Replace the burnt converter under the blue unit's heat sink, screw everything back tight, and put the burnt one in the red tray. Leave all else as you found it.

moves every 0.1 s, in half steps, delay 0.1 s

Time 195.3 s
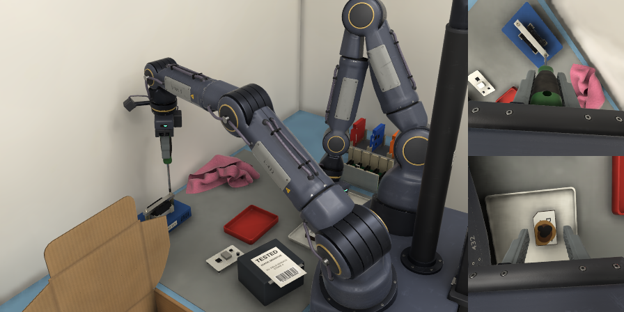C531 R546724535480595477424500565050e574594566 L446680562492600503476496597031e501620501

L504496498505390496500
L502498497505388496500
L502498497505386496500
L504498498505386496500
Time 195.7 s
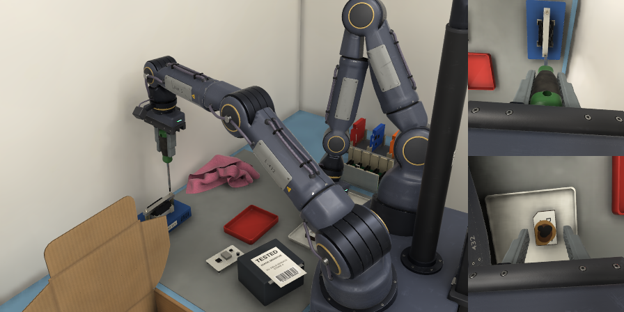C531 R546724535480595477424500565050e574594566 L446680562494600500412495547031e502623503

L502498497504390498500
L502498497504388498500
L504500498505384496500
L504498498505386496500
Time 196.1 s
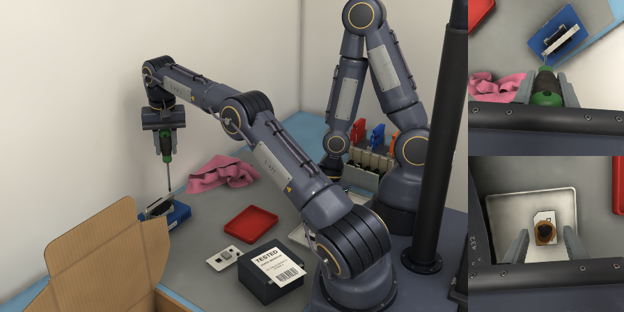C531 R546724535480595477424500565050e574594566 L447680562497600499406497467031e501625504

L502498497505388496500
L502498497505386496500
L502498497505388496500
L503498499505386496500
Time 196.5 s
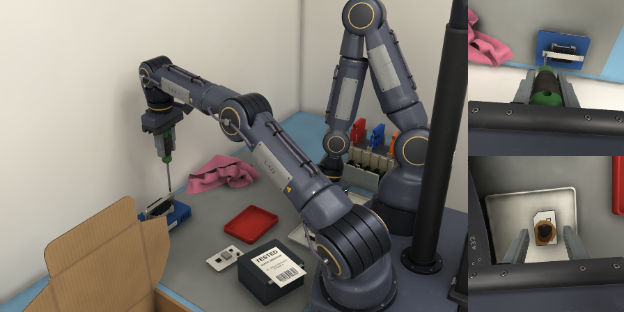C531 R546724535480595477424500565050e574594566 L447680562500600501461501408031e501626504

L503498499504388498500e509496505
L501498498504384498500
L503496499505386496500
L503496499505386496500
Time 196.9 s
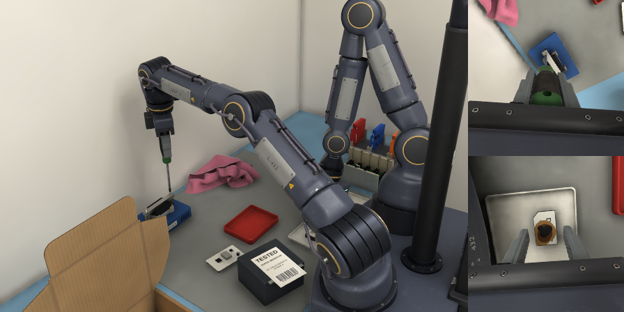C531 R546724535480595477424500565050e574594566 L447680563500600504542504409031e503624505

L501498498504388498500
L501498498504386498500
L501498498505386499500
L499500497504392498500
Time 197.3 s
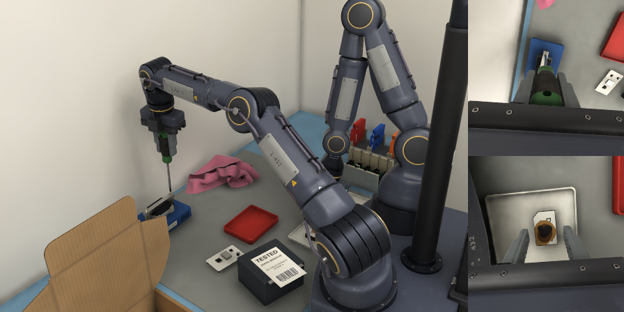C531 R546724535480595477424500565050e574594566 L447680563498600506595504470031e506621505

L501506498504428498500
L501510498503466499500e508506509
L502506497e507504508
hold
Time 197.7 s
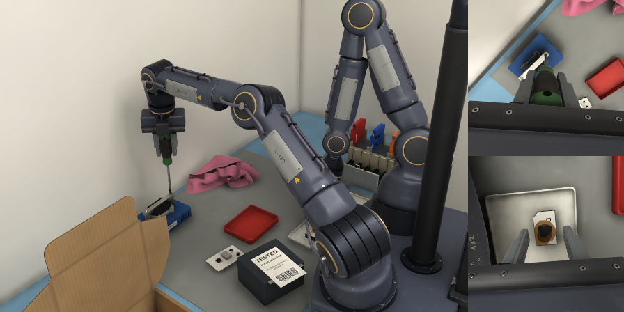C531 R546724535480595477424500565050e574594566 L447681563496600507600503505031e508622507

L501500498500500500500
hold
hold
L502500497499544502500
